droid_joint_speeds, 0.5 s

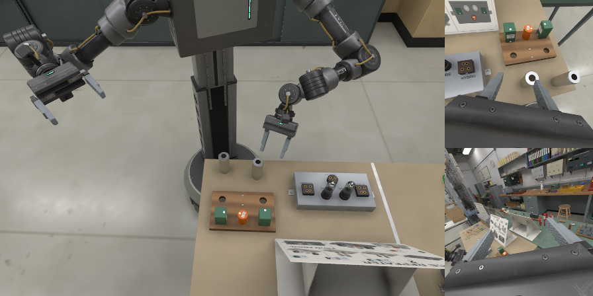R joints -11 55 61 130 -64 8 -93, 442 -468 519, 89 44 -12, 44 -90 -1, 110. L joints 48 32 -76 118 -47 -52 -87, 465 53 147, 46 -45 -77, -70 -71 -1, 64. Torso joints 919. Camera 1013 -280 967, -60 16 -79, 30 95 -4

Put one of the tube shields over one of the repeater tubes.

[0.00, 0.00, 0.00, 0.00, 0.00, 0.00, 0.00, 0.00, -0.09, -0.40, -0.17, -0.05, -0.01, -0.13, -0.17, 0.42, 0.000]
